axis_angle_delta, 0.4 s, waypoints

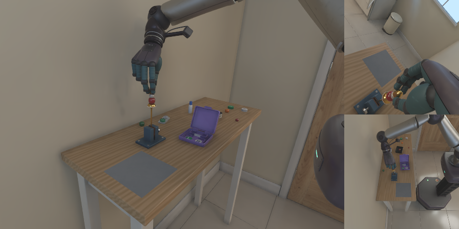R 592 68 183, 0 -1 -100, -41 91 -1, 11, tips 14 33 125, 24 59 125, 7 58 125, -10 40 66, -22 39 60. Base. Camera 189 494 322, 56 -75 -35, -79 -61 5

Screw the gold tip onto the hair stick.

position: -0.1 -0.1 0.0; rotation: 0.01 -0.01 -1.00 57.4; gripper: 0.0; thumb: 0.3 2.0 -0.7; index: -0.2 -0.8 -0.2; middle: -0.1 -0.6 -0.3; ring: 0.0 0.0 -0.3; little: 0.1 0.1 -0.2
base: 0.0 0.0 0.0
